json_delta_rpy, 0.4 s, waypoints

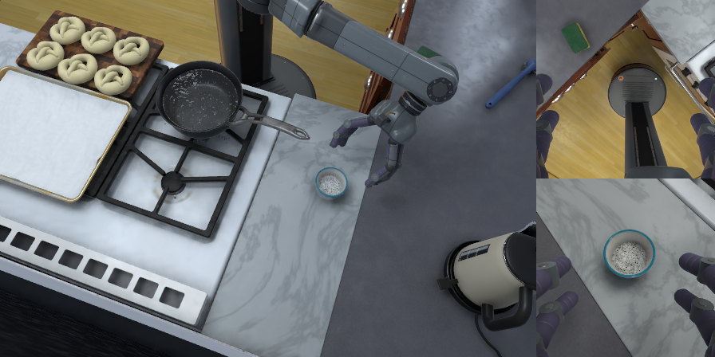R 776 -122 107, 9 -63 -77, -99 -12 -1, 114, tips 22 -67 176, 22 66 176, -22 66 176, -22 -66 176. L 507 129 438, 0 0 -100, 0 -100 0, 151, tips 22 88 176, 22 -88 176, -22 -88 176, -22 88 176. Camera 1060 -547 985, -35 21 -91, 47 88 2

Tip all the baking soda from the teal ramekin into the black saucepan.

{"right": {"position": {"x": -0.2, "y": -4.4, "z": -5.7}, "rotation": {"roll": -0.7, "pitch": 0.5, "yaw": 1.1}, "thumb": {"thumb_x": 0.0, "thumb_y": 0.6, "thumb_z": 0.7}, "index": {"index_x": 0.0, "index_y": 0.3, "index_z": 0.0}, "middle": {"middle_x": 0.0, "middle_y": 0.3, "middle_z": 0.0}, "ring": {"ring_x": 0.0, "ring_y": -0.3, "ring_z": 0.0}}, "left": {"position": {"x": -0.4, "y": -0.5, "z": 0.2}}}
